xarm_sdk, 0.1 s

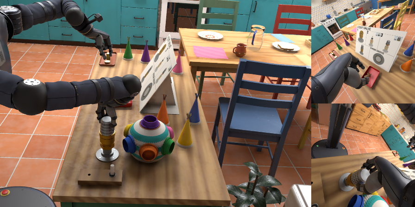R 534 -45 949, 0 0 -100, -74 67 0, 47, tips 15 16 124, 22 78 125, 3 77 125, -12 71 122, -27 73 109. L 459 311 1073, 33 -14 -93, -38 -92 0, 16, tips 15 -25 124, 15 -69 126, 7 -44 74, -10 -40 66, -21 -38 59. Base. Camera 742 -1024 1615, -3 87 -50, 99 8 7
right.set_servo_cartesian([533.6, -45.5, 949.1, -180.0, 0.0, -132.3])
right.set_gripper_position(414)
right.move_thumb(15.0, 16.2, 124.3)
right.move_index(21.6, 78.5, 125.5)
right.move_middle(3.2, 77.4, 125.3)
right.move_ring(-12.4, 71.5, 121.9)
right.move_little(-27.1, 73.0, 109.1)
left.set_servo_cartesian([458.8, 311.1, 1072.9, 179.9, -21.2, -22.6])
left.set_gripper_position(143)
left.move_thumb(15.2, -25.1, 124.3)
left.move_index(15.3, -68.6, 125.6)
left.move_middle(6.5, -43.8, 73.8)
left.move_ring(-10.2, -40.1, 65.7)
left.move_little(-21.3, -38.5, 59.2)
base.move(0.0, 0.0, 0.0)

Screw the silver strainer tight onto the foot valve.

right.set_servo_cartesian([533.3, -44.5, 949.1, -180.0, 0.0, -116.6])
right.set_gripper_position(453)
right.move_thumb(15.0, 13.7, 124.3)
right.move_index(21.6, 80.2, 125.5)
right.move_middle(3.3, 78.9, 125.3)
right.move_ring(-12.4, 74.2, 121.9)
right.move_little(-27.1, 76.0, 109.1)
left.set_servo_cartesian([459.1, 311.3, 1072.7, 179.8, -21.2, -22.6])
left.set_gripper_position(146)
left.move_thumb(15.1, -25.0, 124.4)
left.move_index(14.9, -68.9, 125.6)
left.move_middle(6.4, -44.0, 73.5)
left.move_ring(-10.3, -40.0, 65.8)
left.move_little(-21.2, -39.0, 58.6)
base.move(0.2, 0.0, 0.0)
